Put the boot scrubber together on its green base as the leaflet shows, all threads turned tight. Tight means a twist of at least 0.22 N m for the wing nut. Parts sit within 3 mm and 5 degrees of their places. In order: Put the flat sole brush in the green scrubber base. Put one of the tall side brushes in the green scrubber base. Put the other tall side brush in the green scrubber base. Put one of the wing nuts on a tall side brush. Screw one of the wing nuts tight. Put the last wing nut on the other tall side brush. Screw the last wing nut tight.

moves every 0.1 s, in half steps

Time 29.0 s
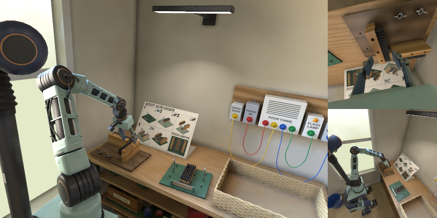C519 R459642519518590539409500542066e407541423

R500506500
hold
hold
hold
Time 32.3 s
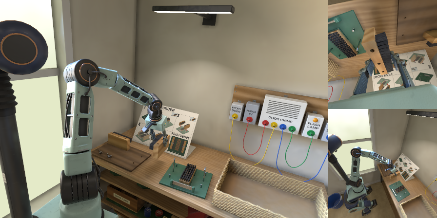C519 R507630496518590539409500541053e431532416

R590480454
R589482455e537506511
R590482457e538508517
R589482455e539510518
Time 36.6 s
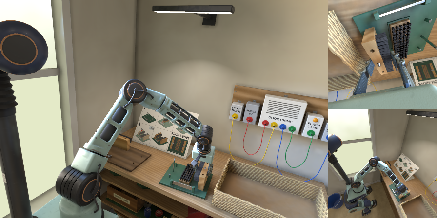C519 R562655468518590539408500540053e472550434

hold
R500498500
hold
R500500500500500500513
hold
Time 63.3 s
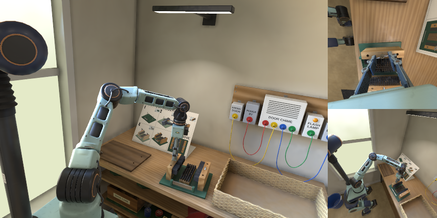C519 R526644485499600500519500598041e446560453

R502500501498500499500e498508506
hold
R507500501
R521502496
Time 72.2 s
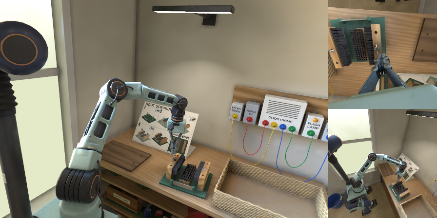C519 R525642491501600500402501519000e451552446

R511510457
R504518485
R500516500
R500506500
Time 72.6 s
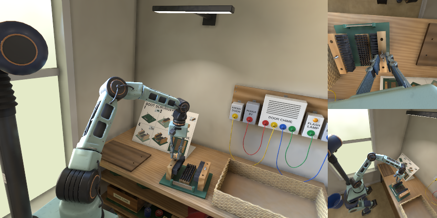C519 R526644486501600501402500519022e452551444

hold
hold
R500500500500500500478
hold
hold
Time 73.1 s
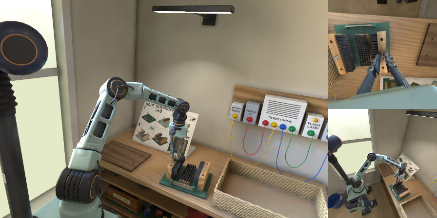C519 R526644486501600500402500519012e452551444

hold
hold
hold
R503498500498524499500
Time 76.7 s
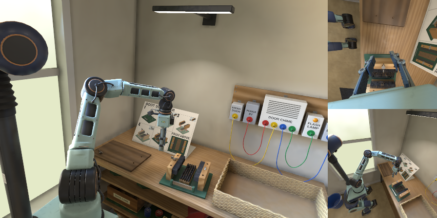C519 R505633492501600500511500599054e431554448

R403508533499478502500e438492484
R406512532499478502500e442498487
R404516531499476502500
R404514531500476500500
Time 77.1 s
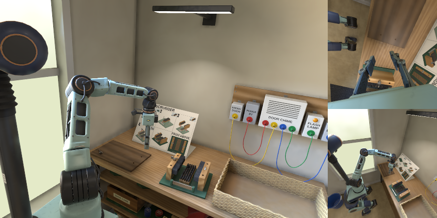C519 R484636499500600500493500600054e418552444

R401514532500474500500
R404514531500474500500e455502482
R407514531502474501500e459506488
R404514531500474503500
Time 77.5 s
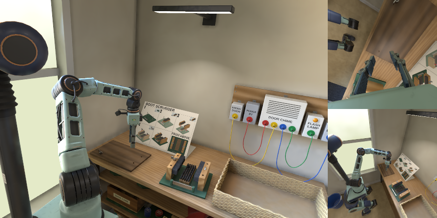C519 R462639506500600500473500596054e408552440

R403514533499474502500
R407514531500476500500
R404514531502476501500e465512493
R406516532502478501500
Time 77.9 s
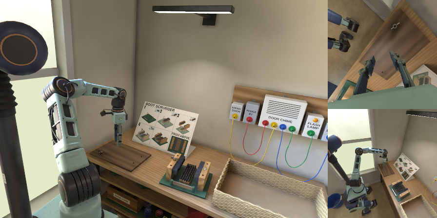C519 R441642513501600500456500590054e400554437

R406520532500480500500
R406524532500478500500
R410530531502474501500
R430538524502470501500e478524508
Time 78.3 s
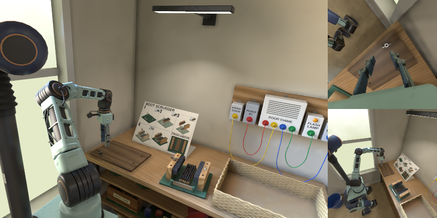C519 R421648520501600500440501580054e394558437

R446542516500468503500
R470542509500478503500
R495532503502492501500
R502518501
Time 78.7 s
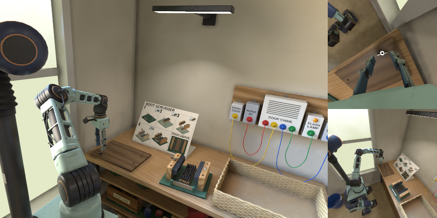C519 R416656521500600500430500572054e392562439

R500506500
R500500500500500500500
hold
hold
R500512497500496500500
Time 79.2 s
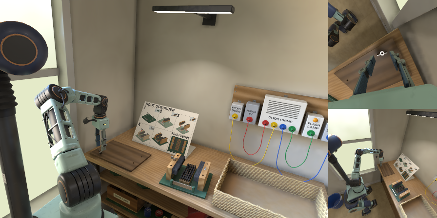C519 R416656521500600500430500572054e392563440

R498524496500494500500
R498532499500496500500
R500530500
R500518500
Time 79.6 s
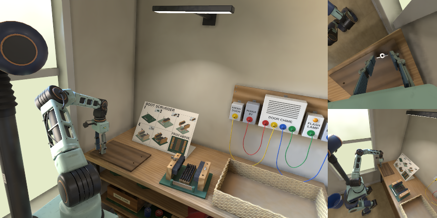C519 R415662521500600500428500569054e391564441

R500506500
hold
hold
R500498500500500500476
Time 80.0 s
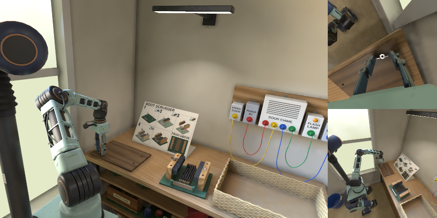C519 R415663521500600500428500569054e391565441

hold
hold
hold
hold
hold
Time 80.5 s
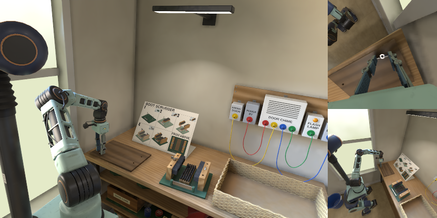C519 R415663521500600500428500569041e391565441

R504472498500498500500
R512446497500494500500e507478485
R538434487500490500500e518468484
R565440475500486500500e531460484
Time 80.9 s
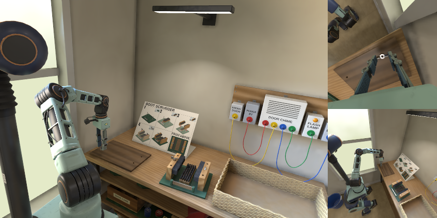C519 R419654520501600500425500566041e393560438

R584452467499488502500e540460485
R596464466500490500500e540466491
R600476464498492499500
R601480463498492499500
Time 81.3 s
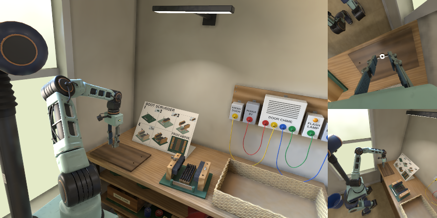C519 R440645512500600500420500560041e402552436

R597484464500492500500
R598486466500490500500e542482502
R598488466500490500500e539488505
R600488464498490499500
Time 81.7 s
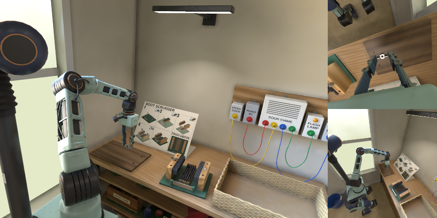C519 R461642505499600500416499554041e412547436

R601486463498490499500
R598486466501490498500
R600486464501490498500e548494507
R600486464500492500500e548500510
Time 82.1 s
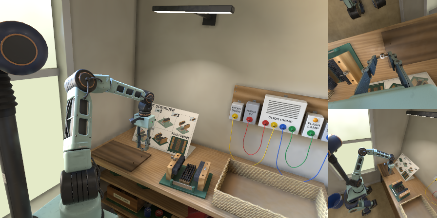C519 R484639497500600500412500547041e423545437

R598486466500492500500e553502511
R598486466500490500500e555504511
R601486465500490497500e558506510
R603486464500490497500e558508510
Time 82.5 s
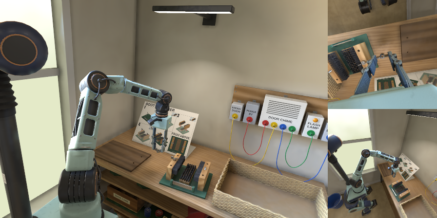C519 R506636489500600500409500541041e436546440

R600486464501490498500e561510510
R600488464500490500500e567514509
R598488466500490500500e568518508
R600486464501490498500e572520506
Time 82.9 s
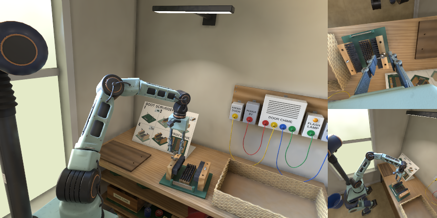C519 R528633482499600500406500534041e451549442

R603486464501492498500e574522503
R598488466501494498500e577526500
R601494465501492498500e582534496
R598502466501490498500e582538493
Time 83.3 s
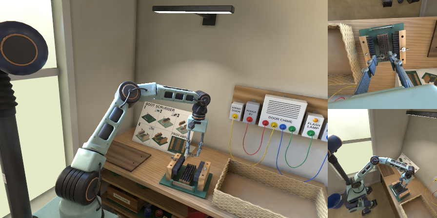C519 R550630474500600500404500528041e468555442

R588516470501488498500
R565528475501488498500
R537534486
R514532496501496498500
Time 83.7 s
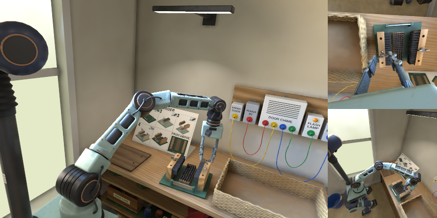C519 R565636468500600500402499520041e481563441

R499520502
R499506502
hold
hold
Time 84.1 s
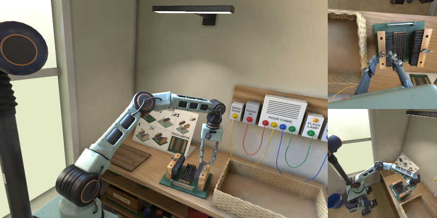C519 R565638469500600501402500519041e481563441

hold
R498502499
R498506499
R498510499
R498512499
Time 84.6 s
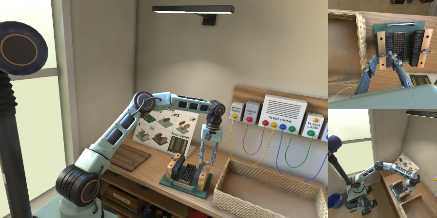C519 R565640468500600501402500519041e481563441

R498512499
R498510499
R500510500
R500512500
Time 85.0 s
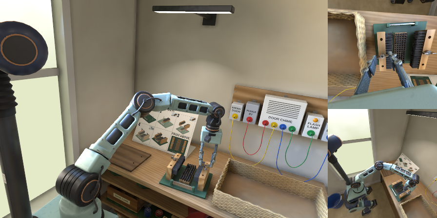C519 R565642468500600501402500519041e481563442

R500514500
R500512500499500502500
R500500500500500500500
R498498499500500500500
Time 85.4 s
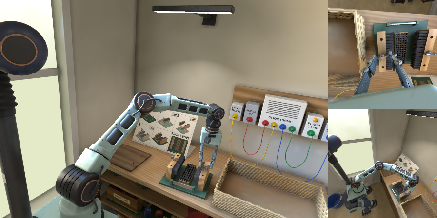C519 R565643468500600501402500519041e481563442

hold
hold
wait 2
R498498499499544502500
R498498499499588502500
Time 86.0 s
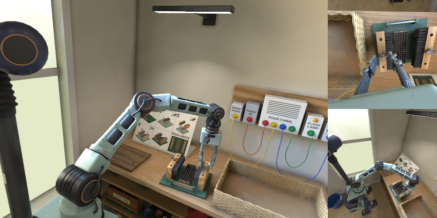C519 R565643468500600501405500532041e481564443

R497498500499602502500
R497498500499602502500e498520519
R497498500500604503500
R497498500500602503500
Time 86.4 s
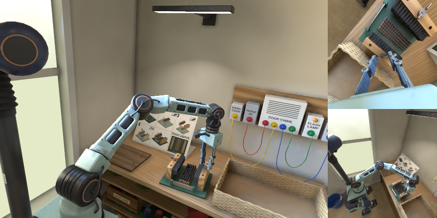C519 R565644468500600501454500589041e479567446

R499498502500606503500e498518516
R499498502500598503500
R499498502500560500500
R498498503500522500500
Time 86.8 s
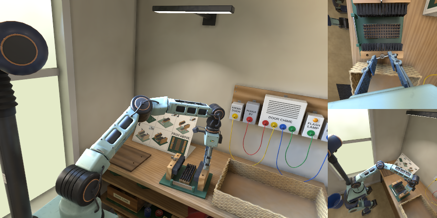C519 R565644468500600501518499598041e479570449

hold
hold
R499498502502498501510
R499498502502498501509
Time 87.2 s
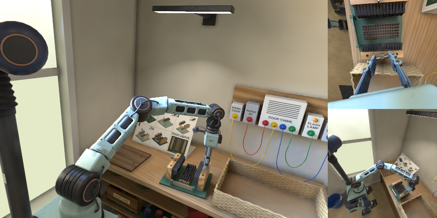C519 R565644468500600501520499598043e479570449

hold
hold
R503502500
R514502496
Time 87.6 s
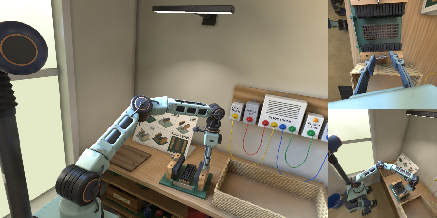C519 R565643468500600501519499598050e479570448

R526504493
R533510490
R532514492497500500500
R519510495
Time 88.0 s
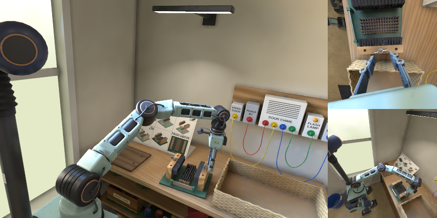C519 R571645467499600500519500598050e486574446

R506504499500500500500
hold
hold
R500500500500500500460
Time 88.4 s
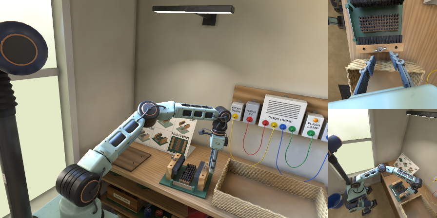C519 R572646467499600500519500598050e487574446

R500500500500500500460
R500500500500500500460
R500500500500500500461
hold
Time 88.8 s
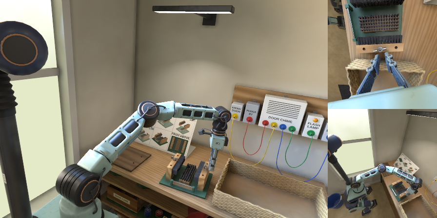C519 R572646467499600500519500598012e487575446

hold
R498500496
R492502481500494500500
R483504466501488498500
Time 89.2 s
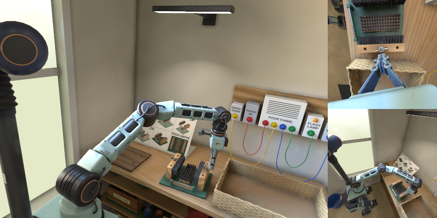C519 R571646465499600500518500598000e486573446

R467504474501486498500e459474511
R452502490500486500500
R449500506497488500500
R452498513497488500500
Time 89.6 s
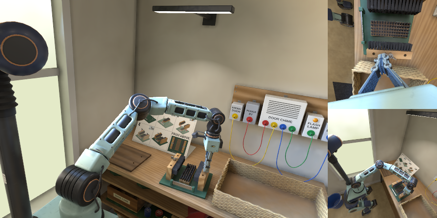C519 R563647462500600501508499600000e476567448

R465500531499486502500
R484500546500486500500
R505500552500486500500
R513500551500486500500
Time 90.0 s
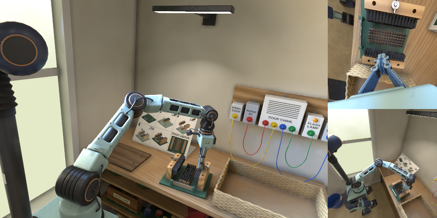C519 R558646470500600500497500600000e473567450

R530502534500488500500
R545500518502488501500
R553500504502486501500
R552500493501486498500
